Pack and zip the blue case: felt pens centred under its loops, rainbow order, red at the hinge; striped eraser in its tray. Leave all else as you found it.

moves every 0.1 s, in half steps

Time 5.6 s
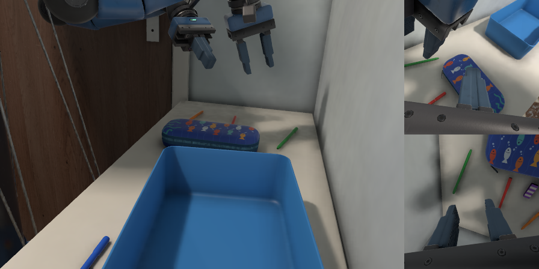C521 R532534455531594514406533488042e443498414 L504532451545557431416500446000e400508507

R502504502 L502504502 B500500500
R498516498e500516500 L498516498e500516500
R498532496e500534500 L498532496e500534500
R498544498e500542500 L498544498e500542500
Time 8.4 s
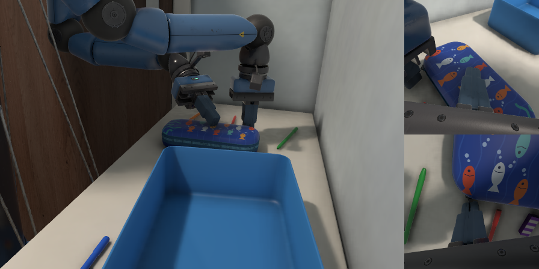C521 R529573455500600500401500486001e457506421 L508562440548547426416501446000e405526507

hold
R504502500500504502500
R508502499500520502500
R512502497500538500500
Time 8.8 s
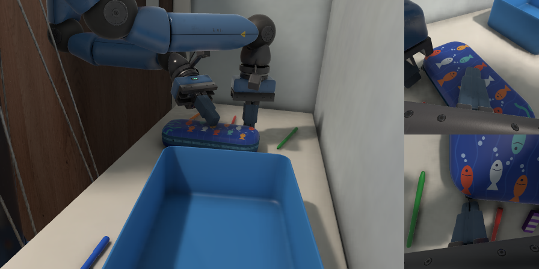C521 R529573455500600500400500497001e458505421 L508562440548547426416501446000e405526507

R519502496500552500500
R521502494500562500500
R521502492500566500500
R521502490500566500500
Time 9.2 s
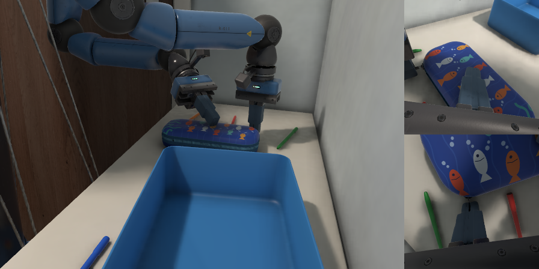C521 R533573454500600500407500538001e461503421 L508562440548547426416501446000e404526507

R519502488500566500500
R517502488500566500500
R518502486500566502500
R516502484500566500500
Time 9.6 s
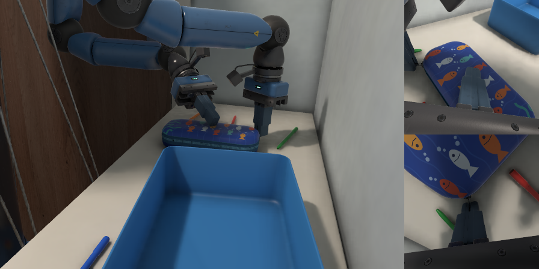C521 R536573451500600500443500582001e464500421 L508562440548547426416501446000e404526507

R514502481500566500500
R512502481500566500500
R510502481500566500500
R508502481500564500500
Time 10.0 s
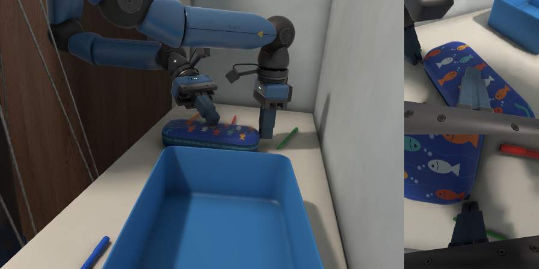C521 R538573447500600500491500600001e465500419 L508562440548547426416501446000e405526507

R506502483500556500500
R504502486500544500519
R503502492500524500500
hold
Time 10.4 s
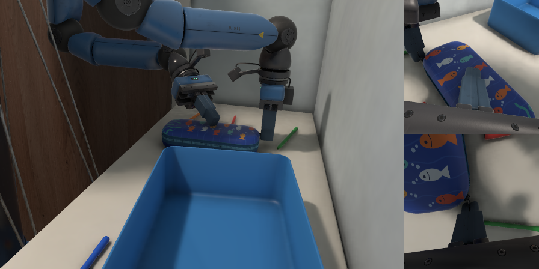C521 R539573445500600500518500598001e465501418 L508562440548547426416501446000e405526507

hold
R504502500500500500500
hold
R502498500500498502500
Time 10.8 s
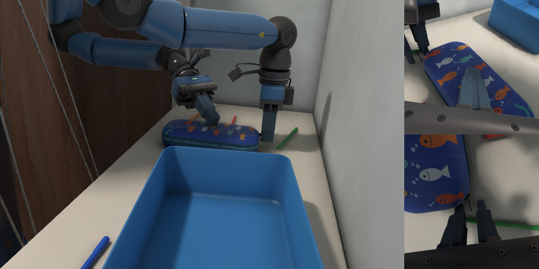C521 R539573444500600500518500598020e465500418 L508562440548547426416501446000e404526507

R502488500500488502500
R504478500500476500500
R502476500500458500500
R502478500500442500500
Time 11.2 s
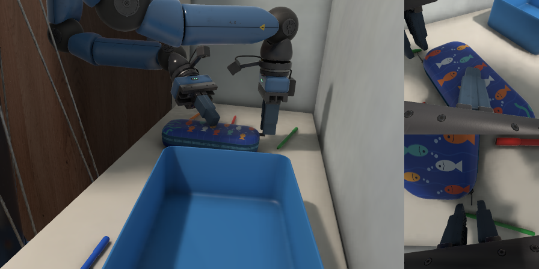C521 R539567445500600500493500600020e464501418 L508562440548547426416501446000e404526507

R502486500500426500500
R502492498500414502500
R504498498500406502500 L494528501506504505500
R504502500500402500500 L494528501506510505500
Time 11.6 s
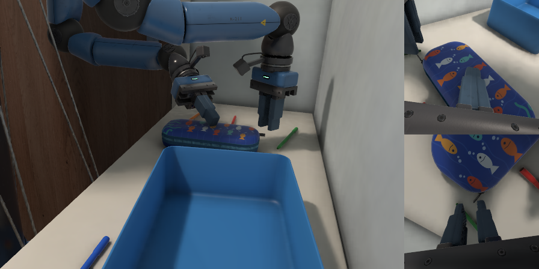C521 R539565444500600500432500574020e464501418 L508562440547547425415501447000e405526507

R502502500500402500500 L494528501505516507500
R502502500500400500500 L496528502505522507500
R504502500500400500500 L494528499507528505500
R504504498500402500500 L494528499507532505500
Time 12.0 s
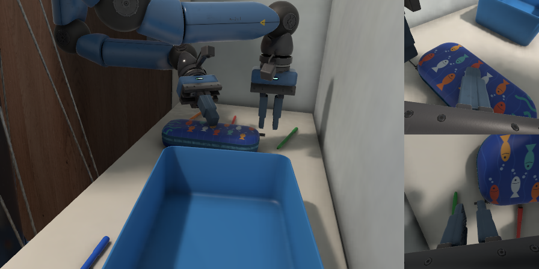C521 R539565445500600500400500506020e464501418 L508562440533547418407502463000e410526505

R504502498500402500500 L494528499505536507500
R502502500500400500500 L494528501505538507500
R502502500500402500500 L494528501507538505500
R502504500498406502500 L492528501507538505500
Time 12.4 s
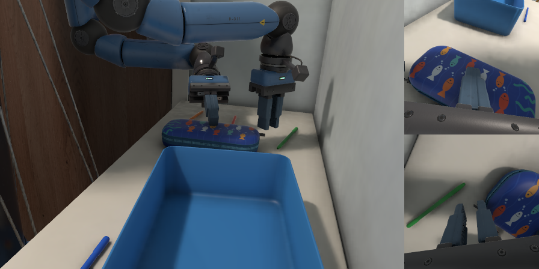C521 R539565445500600500423500436020e464501418 L507562440509547412401502490000e422526503

R504504498498412502500 L492528501507536505500
R504502498500420500500 L494528501508534503500
R504502500502436500500 L494528501508530503500
R504502500500448500500 L492528501507526505500
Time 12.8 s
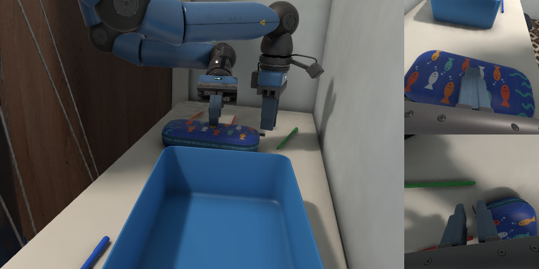C521 R539565445500600500469500405020e464501418 L507562440489547413401502514000e434524501

R504502498500466500500 L494528501508518503500
R502504500500482502500 L496528502508512503500
R502504500500492502500
hold
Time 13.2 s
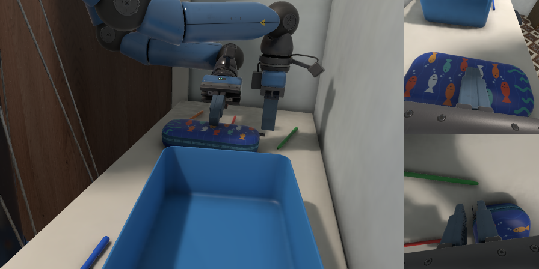C521 R539565445500600500482500402020e464501418 L507562440482547414402501521000e440522501

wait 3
R506504499
hold
R506504499
hold
hold
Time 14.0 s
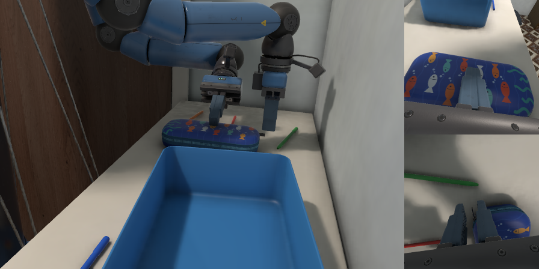C521 R539566444500600500482500402020e465501418 L507562440482547414402501521000e440522501

R502514498500504500500
R502528498500510500500
R502534498500512500500
R504530498500512500480
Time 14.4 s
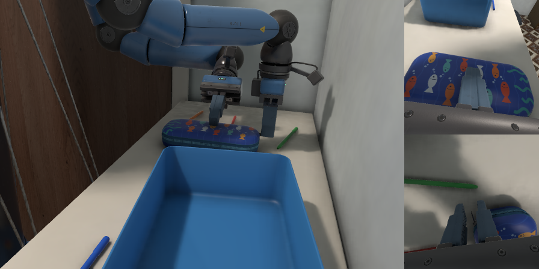C521 R539570444500600500476500403020e465500418 L507562440482547414402501521000e440522501

R504518500
hold
hold
R502504498
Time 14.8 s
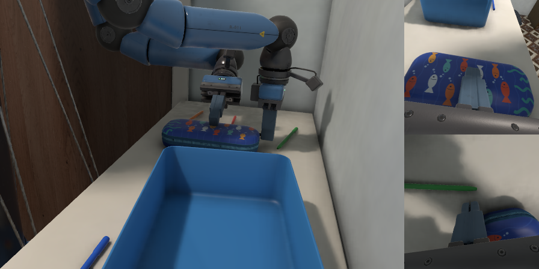C521 R539572444500600499473500404001e465500418 L507562440482547414402501521000e440522501

hold
R504504498500504500500
R505504491500520500500
R508504481500538500500
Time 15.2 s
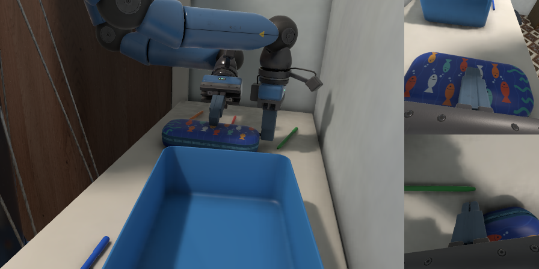C521 R539572443500600500467500406001e465500417 L507562440482547414402501521000e440522501

R509504473500548500500 L494528499
R508504469500552500500
R502504464500554500500
R499504460500552500500
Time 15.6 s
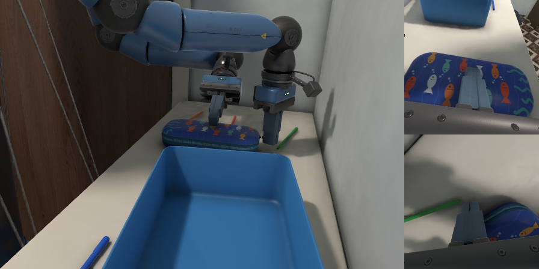C521 R539572437500600500433500426001e464502414 L507562440482547414402501521000e440523501

R493504453500546500500
R488504446500538500500
R484502444500534502500
R482502446500534502500
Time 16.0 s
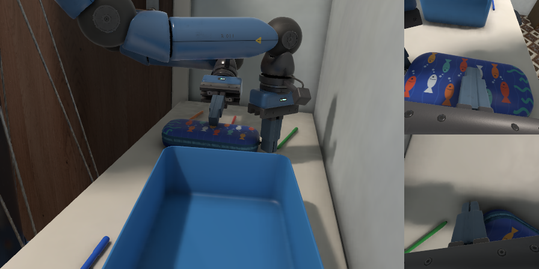C521 R536572425500600500413500451001e459508408 L507562440482547414402501521000e440523501

R473504453500536500500
R462502459498538500500
R453502470498540502500
R447504484500540502500
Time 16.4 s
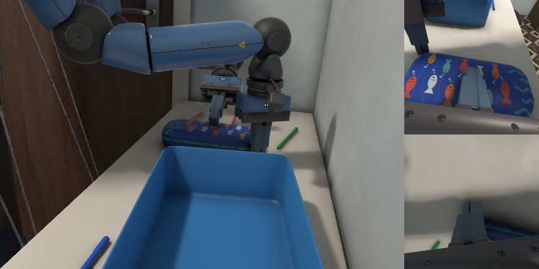C521 R528572416501600500402501479001e449514404 L507562440482547414402501521000e440523501

R446504498500538502500
R445502508500536502500
R446504512500534502500
R446504512498532502500
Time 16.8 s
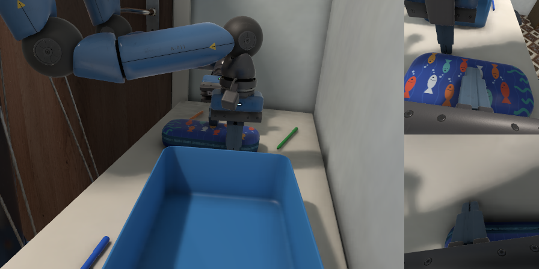C521 R515572417500600501400500508001e437520402 L507562440482547414402501521000e440523501

R446504514498532502500
R446504514500534502500
R446504516500534500500
R448504516500534500500
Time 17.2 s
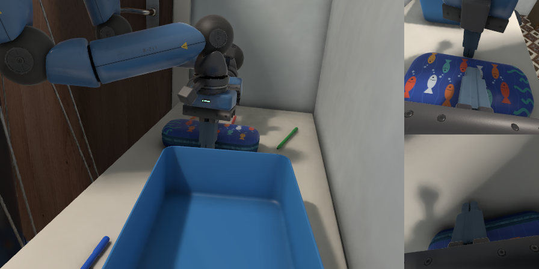C521 R502572419501600500406501534001e425524401 L507562440482547414402501521000e440523501

R448504516500536502500
R448504518500536502500
R448504518500536502500
R448504518502538502500
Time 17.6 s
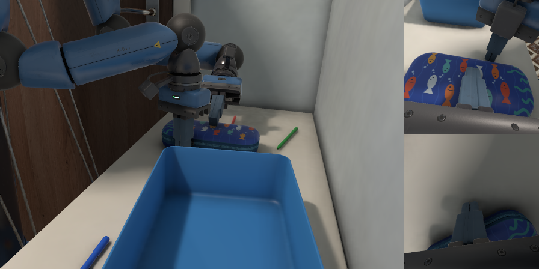C521 R490572423501600500419501559001e415526400 L507562440482547414402501521000e440523501

R447504520502540502500
R449504522500542502500
R452504529500544502500
R457504537502546502500
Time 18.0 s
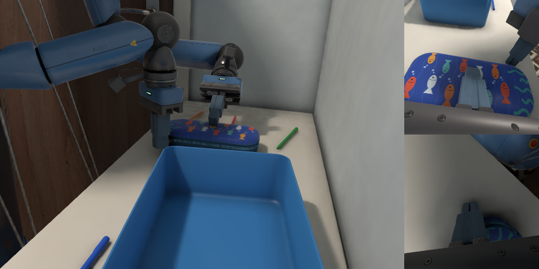C521 R479572426500600500440501580001e405526397 L507562440482548414402501521000e440523501

R469504547502546500500
R480504554500548500500
R493504560502550500500
R505504563502548500500
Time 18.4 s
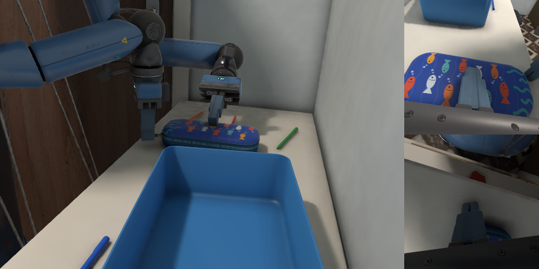C521 R471572436500600499473501596001e404526396 L506562440482548414402501521000e439523501

R515504562502548500500 L498528502
R519504559502550500500
R524504557500552500500
R530504558500552500500
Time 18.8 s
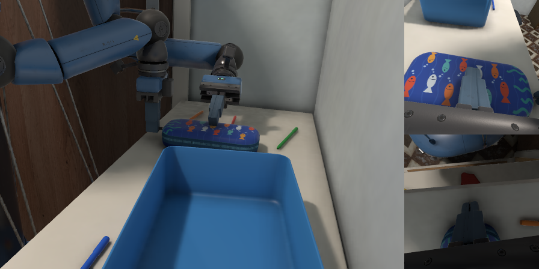C521 R472572450500600500516501599001e411526402 L507562440482548414402501521000e440523501

R540504551502550498500
R548504542500550498500
R551504530500546500500
R546504517500538500500
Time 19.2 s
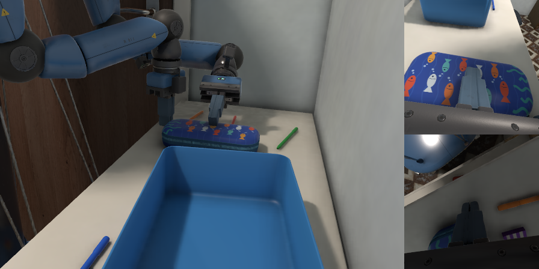C521 R480572461499600500551500586001e420524409 L507562440482547414402501521000e440523501

R530504505500522498500
R512504499
hold
hold
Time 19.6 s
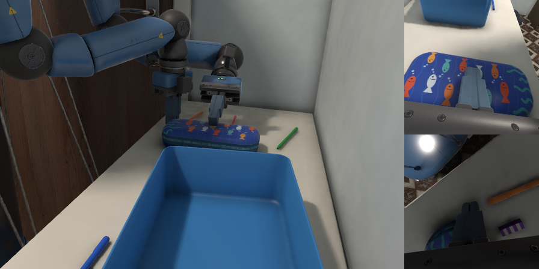C521 R482572462500600501560499580001e422524411 L507562440482547414402501521000e440523501

R508504497498500500517
hold
hold
hold
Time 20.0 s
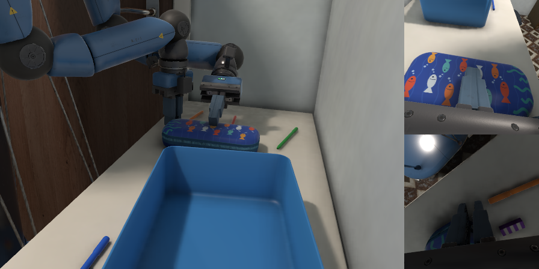C521 R483572461500600500560500580018e422523411 L507562440482547414402501521000e440523501

hold
hold
R506498501 L494524501
R504484500 L494506501
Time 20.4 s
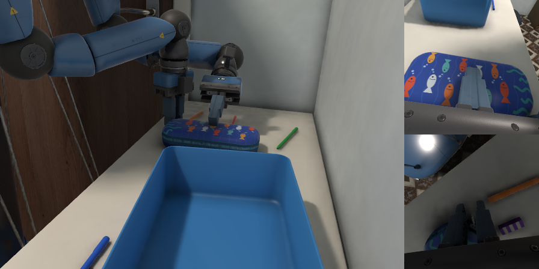C521 R483572461500600500560500580018e422523411 L506562440482548414402501521000e439523501

R504466498502498500500 L496486502510500499500
R503452490505492494500 L503474506521500490500
R500444480507484489540 L506474517534502484535
R500450462510474481540 L507486529549502477500
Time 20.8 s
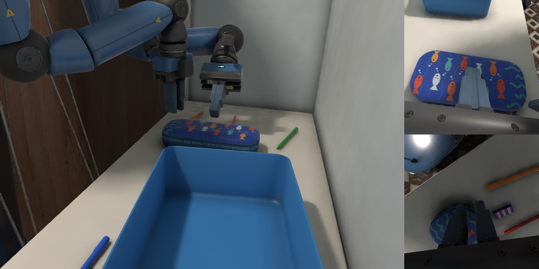C521 R484562459504600504554495584018e421524409 L507558442485561423403504522000e437523500

R506460444513464471540 L512496540559500475500
R517470425514456465540 L517502546563496477500
R526476414512452463540 L518506550565490479500
R534482413510454461540 L520508551563486481500
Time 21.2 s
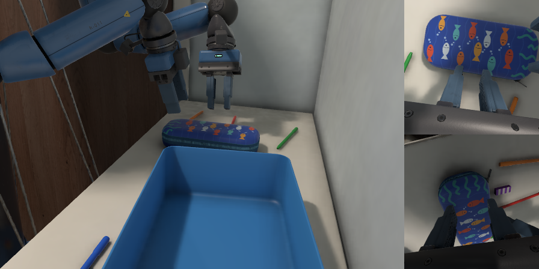C521 R488554441528594521516474595056e406526397 L511558453503594465403511521034e436523498

R536484417513460459540 L521512549561484481500
R532488427514470463531 L520516538559486479500
R527490439513482471500 L517522526557488480500
R519492454508490481500 L517526512544494485500
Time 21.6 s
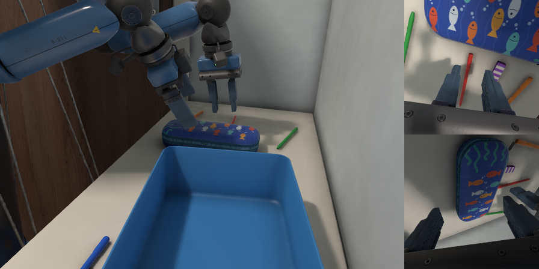C521 R494551427543583536491464593094e393525395 L515561460517598504403517518035e435523493

R512496465503496490500 L514528504529498489500
R506500481 L508520503
L502506502502500498500
R498500502500500500500 L500500502
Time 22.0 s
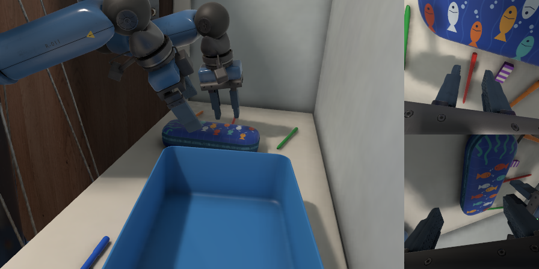C521 R496551422546580539487463592094e392525396 L517565461522596517404519519035e436523491

R498500502
L500504500500500500488
L502518502
L505532507
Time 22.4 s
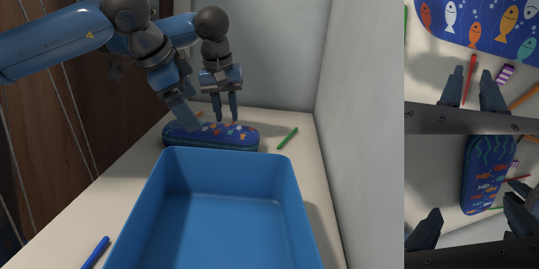C521 R496551422546580539487463592094e392525396 L517568461522596517404519519023e436523491

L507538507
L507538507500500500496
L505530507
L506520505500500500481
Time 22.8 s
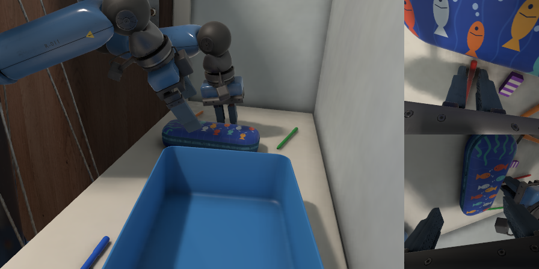C521 R496551422546580539487463592094e392525396 L518575463522596517404519519012e436523492

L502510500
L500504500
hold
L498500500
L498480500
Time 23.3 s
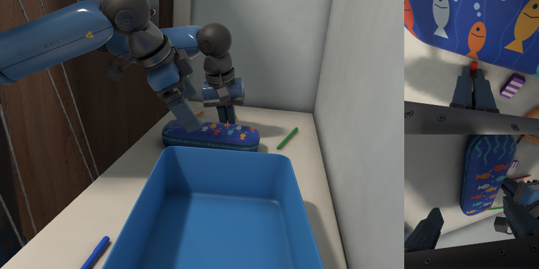C521 R496551422546580539487463592094e392525396 L519575463522596517404519519008e436523492

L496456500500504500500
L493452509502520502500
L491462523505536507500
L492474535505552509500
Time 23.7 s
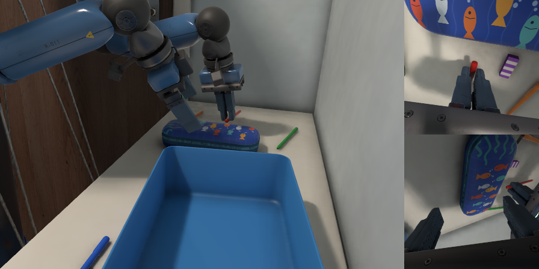C521 R496551422546580539487463592094e392525396 L517566465523596515407517533009e435523493

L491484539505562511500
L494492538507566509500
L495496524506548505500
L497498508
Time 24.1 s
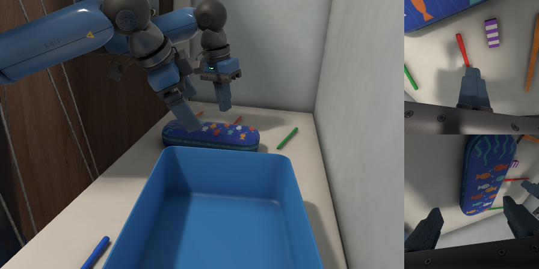C521 R496551422546580539487463592094e392525396 L516564472522597509430510571000e431524497

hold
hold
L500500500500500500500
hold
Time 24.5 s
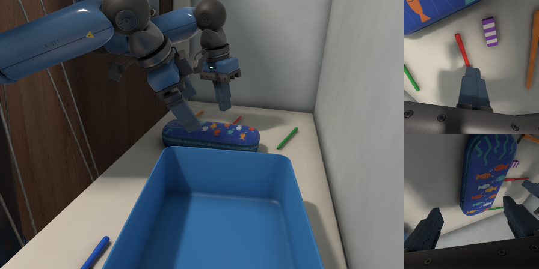C521 R496551422546580539487463592094e392525396 L516564472522597509431509571000e431524497

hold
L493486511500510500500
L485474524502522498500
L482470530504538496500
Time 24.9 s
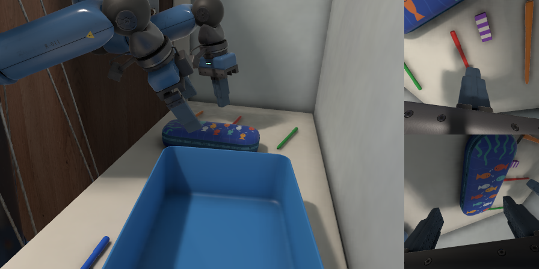C521 R496551422546580539487463592094e392525396 L514561475523597507437509577000e428525499

L482470530508554497534
L485470528511564495500
L487474527511566493500
L487474527513568493500
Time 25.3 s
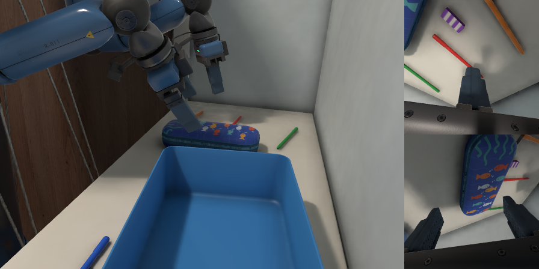C521 R496551422546580539487463592094e392525396 L511555481530596502478505597000e421526502

L487472527515568492500
L485470526515564492500
L482470530513556491500
L483472528509540493500
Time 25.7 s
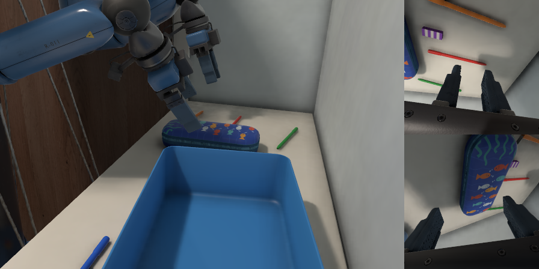C521 R496551422546580539487463592094e392525396 L508549487535594497522495597034e415526504

L485476524507524495500
L492484515504512498500
hold
hold
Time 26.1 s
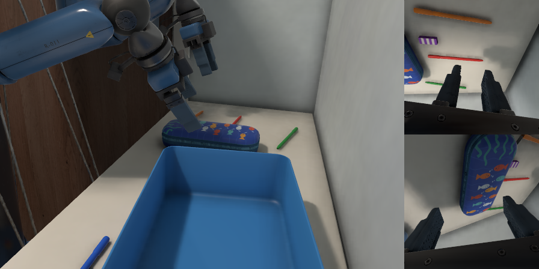C521 R496551422546580539487463592094e392525396 L505544491537593494537491592034e413526504

hold
L506510485498490502500
L512518467496480504500
L515522459491466505500
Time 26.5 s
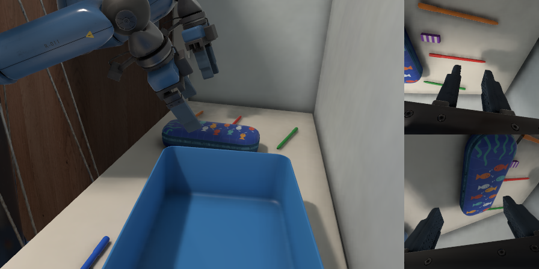C521 R496551422546580539487463592094e392525396 L507547488536593496530493595034e415526504

L515522457487450507500
L513520459487440507500
L510518461485436506500
L510516465485432506500
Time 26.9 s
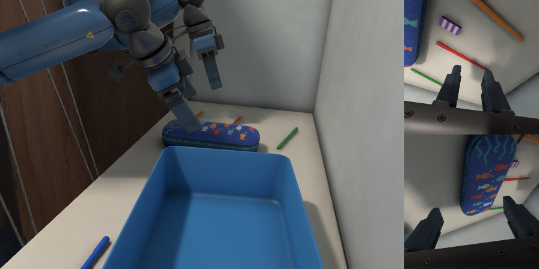C521 R496551422546580539487463592094e392525396 L510551478532595501487503599034e421526502

L510516467487432507500
L510514467487432505500
L510514469488432503500
L510516467492432503500
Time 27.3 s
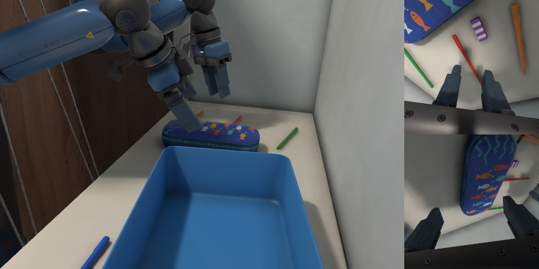C521 R496551422546580539487463592094e392525396 L512555472526596507444510582034e428525498

L510518465494432503500
L512524465494438501500
L511530471496446500500
L510534483498464500500
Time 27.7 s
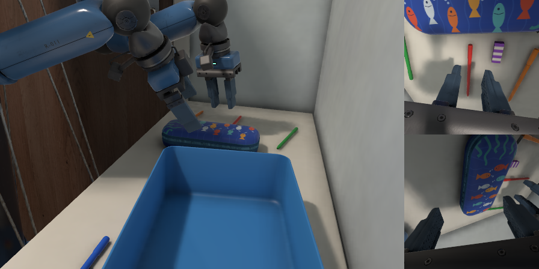C521 R496551422546580539487463592094e392525396 L514561464519597514410511541034e435523493

L509532493498480500500
L504520498
hold
hold
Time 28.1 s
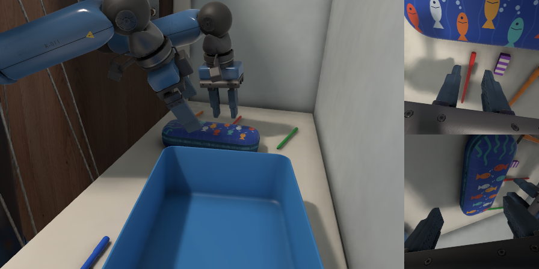C521 R496551422546580539487463592094e392525396 L515565463518597515406512533034e436523492

L500498500
hold
hold
L506516503502500498489
L509532507502502498500
